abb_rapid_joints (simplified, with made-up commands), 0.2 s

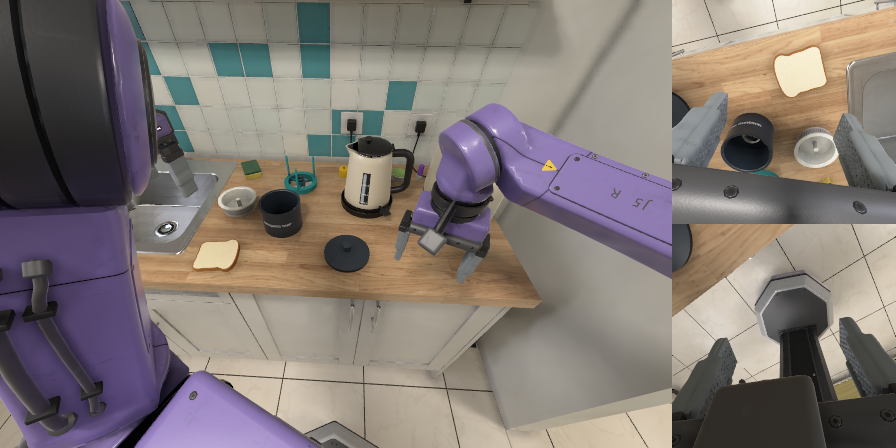R joints 113 20 92 96 72 120 -143, 417 3 1137, 1 0 -100, 0 -100 0, 94. L joints 165 -15 -58 105 50 -95 -32, 325 486 1212, 1 0 -100, 0 100 0, 94. Torso joints 764. Base. Camera 114 37 1483, 64 31 -71, 44 -90 0
T_ROB_R: MoveAbsJ [112.8,19.8,92.2,96.3,71.6,120.0,-142.6], v10, fine, tool0;
T_ROB_R: g_MoveTo 94.0;
T_ROB_L: MoveAbsJ [164.7,-14.8,-58.3,105.5,49.9,-95.2,-32.4], v10, fine, tool0;
T_ROB_L: g_MoveTo 94.0;
Set_torso [764.3];
Set_base [0.0,0.0,0.0];

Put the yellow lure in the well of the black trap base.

T_ROB_R: MoveAbsJ [112.6,20.0,91.9,95.8,71.6,119.9,-143.2], v300, fine, tool0;
T_ROB_L: MoveAbsJ [164.2,-14.8,-57.9,105.0,50.1,-95.3,-31.8], v400, fine, tool0;
Set_base [39.9,-1.0,-3.3];
